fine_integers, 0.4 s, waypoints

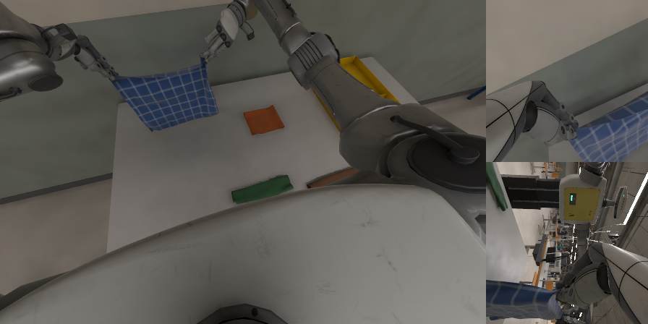R 686 -73 1125, -1 87 -50, -94 16 30, 0, tips 17 41 136, 27 55 136, 8 52 136, -11 47 60. L 682 226 1128, 9 -21 -97, -100 -1 -9, 0, tips 17 -42 135, 27 -52 135, 8 -52 136, -11 -47 60. Base. Camera 116 -18 1462, 41 -14 -90, -31 -95 0
68561,-7274,112510,-13369,18925,10990,0,1691,4140,13551,2722,5500,13602,805,5193,13579,-1084,4696,6018,68165,22617,112776,21509,-21505,3288,0,1696,-4171,13550,2655,-5214,13506,778,-5238,13609,-1071,-4684,6027,0,0,0

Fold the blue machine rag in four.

67455,-7438,110510,-13373,18923,10987,0,1980,6380,12756,2322,4505,13214,571,4229,13047,-1083,4635,6029,67059,22453,110776,21531,-21532,3322,0,2001,-6515,12671,2289,-4277,13195,601,-4350,13104,-1069,-4616,6061,-3,-1,-5
